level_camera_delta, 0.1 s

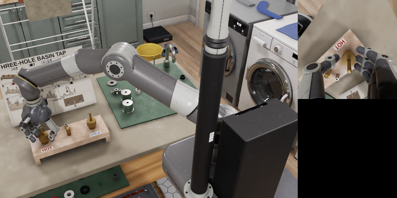R -457 952 994, 0 100 0, -94 0 34, 48, tips 0 -36 176, 30 34 178, 0 35 178, -30 34 178. Base. Camera 1054, -1 61 79, 100 2 0

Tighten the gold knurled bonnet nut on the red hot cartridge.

R500500502500450500499i500500500m500500500r500500500 B500500500
